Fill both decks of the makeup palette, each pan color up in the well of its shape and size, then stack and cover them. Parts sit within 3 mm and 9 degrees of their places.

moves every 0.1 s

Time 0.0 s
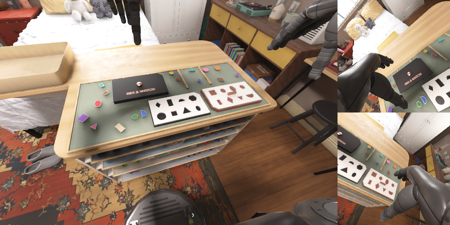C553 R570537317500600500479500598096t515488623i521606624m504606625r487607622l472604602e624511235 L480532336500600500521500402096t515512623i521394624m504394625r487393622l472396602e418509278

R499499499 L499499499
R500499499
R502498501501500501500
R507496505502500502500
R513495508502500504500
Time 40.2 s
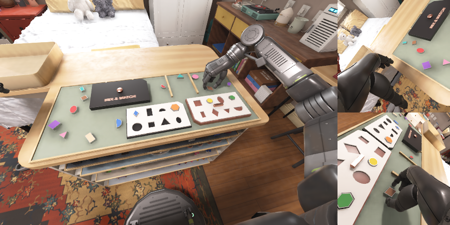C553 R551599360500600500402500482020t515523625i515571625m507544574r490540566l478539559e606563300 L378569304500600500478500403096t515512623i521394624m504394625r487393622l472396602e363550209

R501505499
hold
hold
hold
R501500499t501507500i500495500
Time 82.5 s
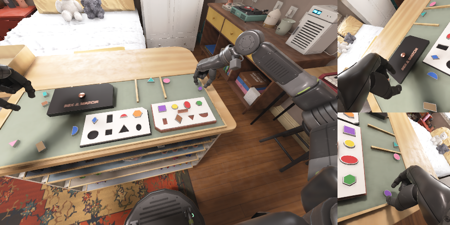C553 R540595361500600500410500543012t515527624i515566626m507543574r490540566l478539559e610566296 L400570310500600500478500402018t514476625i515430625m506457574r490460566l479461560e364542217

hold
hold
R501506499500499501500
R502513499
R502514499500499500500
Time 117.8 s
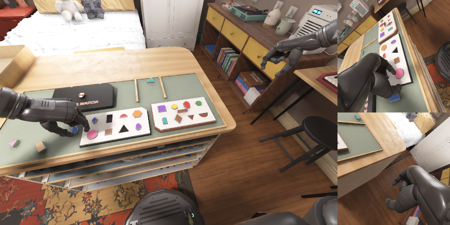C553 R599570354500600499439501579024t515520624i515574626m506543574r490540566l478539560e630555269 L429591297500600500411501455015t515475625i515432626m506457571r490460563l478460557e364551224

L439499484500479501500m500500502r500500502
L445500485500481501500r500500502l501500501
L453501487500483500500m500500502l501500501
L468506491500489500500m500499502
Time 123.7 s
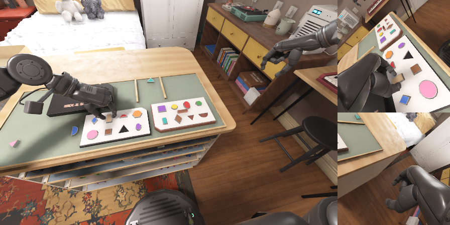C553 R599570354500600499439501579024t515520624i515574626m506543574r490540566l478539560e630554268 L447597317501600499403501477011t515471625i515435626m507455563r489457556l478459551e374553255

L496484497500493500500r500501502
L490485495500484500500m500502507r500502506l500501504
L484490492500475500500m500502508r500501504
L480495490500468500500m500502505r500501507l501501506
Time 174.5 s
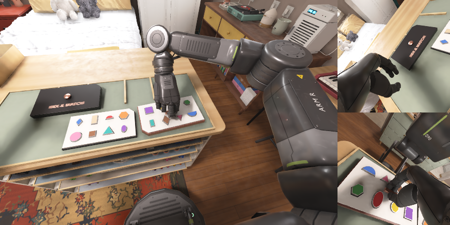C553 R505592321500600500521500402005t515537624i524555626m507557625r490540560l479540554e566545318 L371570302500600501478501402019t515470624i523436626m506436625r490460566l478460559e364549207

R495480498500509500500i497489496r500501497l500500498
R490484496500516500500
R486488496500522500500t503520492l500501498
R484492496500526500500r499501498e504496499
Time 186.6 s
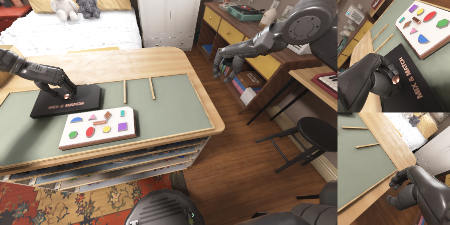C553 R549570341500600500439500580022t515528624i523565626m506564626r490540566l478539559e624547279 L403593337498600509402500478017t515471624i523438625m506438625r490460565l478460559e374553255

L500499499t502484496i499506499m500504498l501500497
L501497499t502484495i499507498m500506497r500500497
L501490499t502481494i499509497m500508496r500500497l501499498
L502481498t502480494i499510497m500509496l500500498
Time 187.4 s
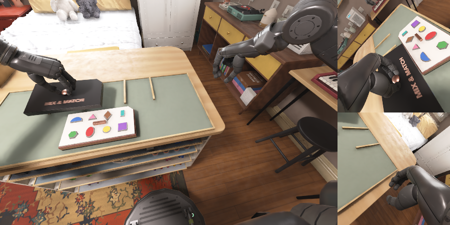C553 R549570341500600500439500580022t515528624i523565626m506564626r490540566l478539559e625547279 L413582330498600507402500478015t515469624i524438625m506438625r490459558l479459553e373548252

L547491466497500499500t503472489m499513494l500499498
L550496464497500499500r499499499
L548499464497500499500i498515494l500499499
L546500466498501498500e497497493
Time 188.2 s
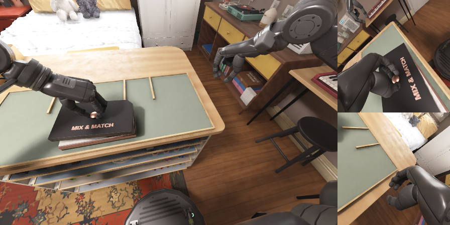C553 R549570341499600500439500580022t515528624i523565626m506564626r490540566l478539559e624547279 L444584308500600501402500479015t514469624i524439625m505438625r490458556l478458551e370547247

L502509498
hold
hold
L500499499
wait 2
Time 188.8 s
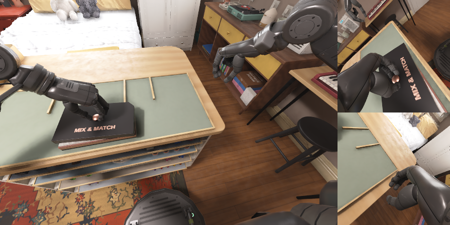C553 R549570341500600500439500580022t515528624i523565626m506564626r490540566l478539559e624547279 L444586308500600501402500479015t514469624i524439625m505438625r490458556l478458551e370548247

L500499499499498499500
L500500499499497499500
L499500499499497500500
L499500499499497500500t505472489r500499500
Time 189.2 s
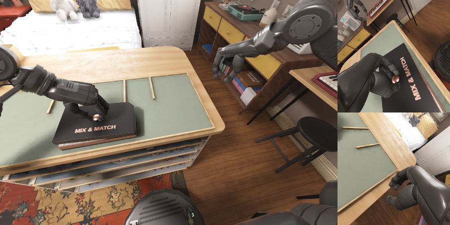C553 R549570341500600500439500580022t515528624i523565626m506564626r490540566l478539559e624547279 L444586308501600500403501476015t514469624i524439625m505438625r490458556l478458551e370548246

L499499500498497499500
L500500500498497499500
hold
L500500499499498500500
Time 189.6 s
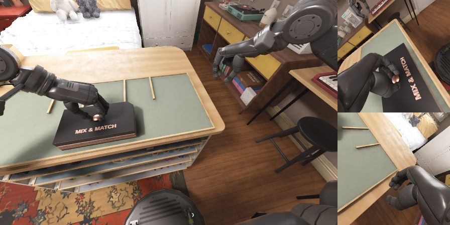C553 R549570341500600500439500580022t515528624i523565626m506564626r490540566l478539559e624547279 L444587308502600497404501472015t514469624i524439625m505439625r490457556l478458551e370548246

hold
hold
hold
L499498499501501500500
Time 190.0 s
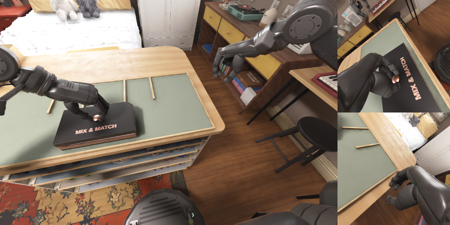C553 R549570341500600500439500580022t515528624i523565626m506564626r490540566l478539559e624547279 L444587308502600497404501471015t514469624i524439625m505439625r490457556l478458551e370548246

hold
L500500498t505472489i497515494m501512495
L500502499
L500503499
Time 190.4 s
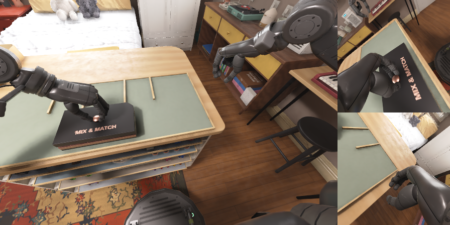C553 R549570341500600500439500580022t515528624i523565626m506564626r490540566l478539559e624547279 L444588308502600497404501471015t515469624i524439625m507438625r490457556l478458551e370549246

L500504499
L500504499
L500503499
hold
hold
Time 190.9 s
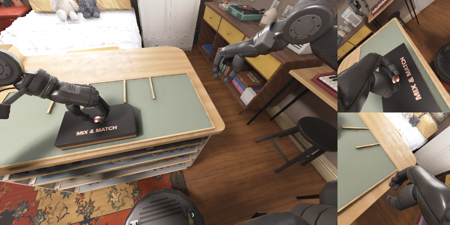C553 R549570341500600500439500580022t515528624i523565626m506564626r490540566l478539559e624547279 L444589308502600498404501471015t515469624i524439625m507438625r490457556l478458551e370549246

R500499499 L499496500
L499493500
L500493500
L500497499
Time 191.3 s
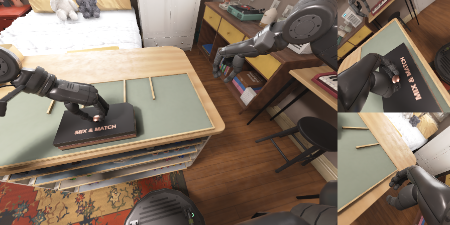C553 R549570341500600500439500580022t515528624i523565626m506564626r490540566l478539559e624547279 L444587308502600497404501471015t515469624i524439625m507438625r490457556l478458551e370549246

L500501499t506472489
L499503499
L499504499
L500503499
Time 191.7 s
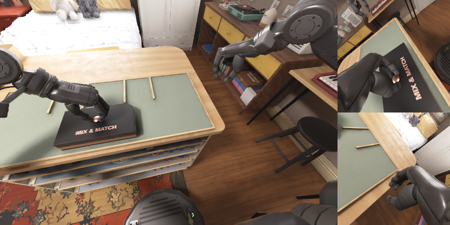C553 R549570341500600500439500580022t515528624i523565626m506564626r490540566l478539559e624547279 L443589308502600497404501472015t515469624i525439625m507438625r490457556l478458551e370550246

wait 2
L500500500t503485496i498508498m499506498
Lt500499500i500501500m500501500
Lt500501500i500499500m500499500
Lt500501500i500498500m500498500
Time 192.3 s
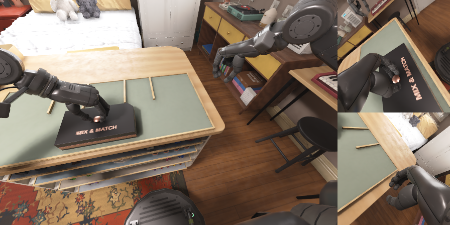C553 R549570341500600500439500580022t515528624i523565626m506564626r490540566l478539559e624547279 L443589308502600498404501472019t515472625i525438625m507437625r490457556l478458551e370550246

Lt500501500i500498500m500498500
L499498499t500502500i500497500m500497500
L499489498t500508500i500492500m500492500r500502503l501502502e500492499
L499478498t500514499i499487500m500487500r500501503l500501503
L496466497500498501500t500516500i499484500m500484500r500502506l501502506
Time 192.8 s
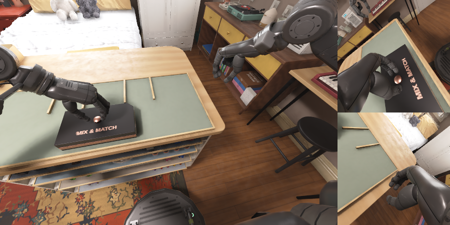C553 R549570341500600500439500579022t515528624i523565626m506564626r490540566l478539559e624547279 L443585308502600497404501471035t515479624i525429625m507428625r490458559l478459553e370547246

L491459494500494501500t500512500i499487500m500487500r500501505l500501504
L480455489501488501500r500500504
L470456485501483500500r500500502l500500502
L465466483501479500500r500500502l501501502
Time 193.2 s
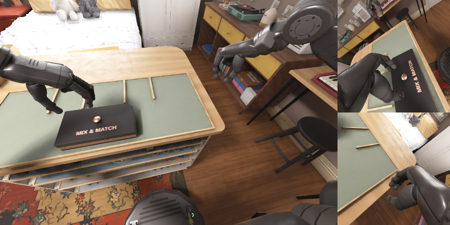C553 R549570341499600500439500580022t515528624i523565626m506564626r490540566l478539559e624547279 L435567305501600499410500457060t515491624i524416625m507416625r490459564l478460557e368542238

L465479482501479501500l500500502
L472490485501483501500r500500502l500500501
L479495489501488501500
L489498495500493501500
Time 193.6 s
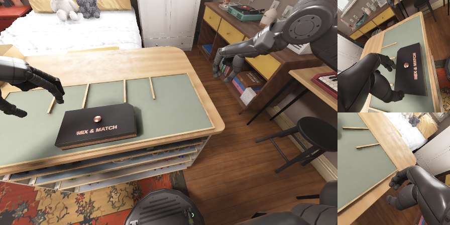C553 R549570341500600500439500580022t515528624i523565626m506564626r490540566l478539559e624547279 L424562299501600500424501435060t515491624i524416625m507415625r490459566l478461559e365543225

L496499498
L500500499500500500500
hold
hold
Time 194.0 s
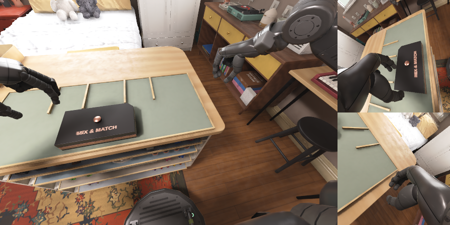C553 R549570341500600500439500580022t515528624i523565626m506564626r490540566l478539559e624547279 L422562298500600500425500434060t515491624i524416625m507415625r490459566l478461559e364543224

hold
hold
hold
hold
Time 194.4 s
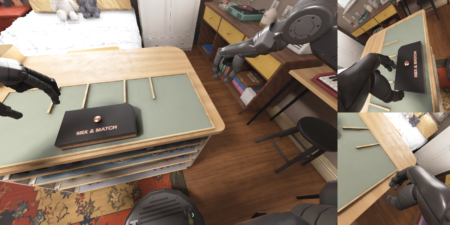C553 R549570341500600500439500580022t515528624i523565626m506564626r490540566l478539559e624547279 L422562299500600500425500434060t515491624i524416625m507415625r490459566l478461559e364543224

hold
hold
hold
hold
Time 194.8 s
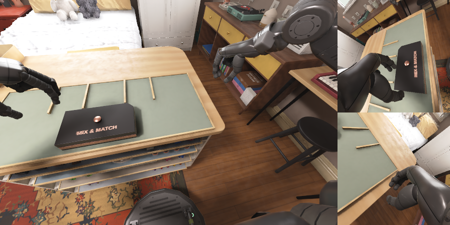C553 R549570341500600500439500580022t515528624i523565626m506564626r490540566l478539559e624547279 L422562299500600500425500434060t515491624i524416625m507415625r490459566l478461559e364543224

done
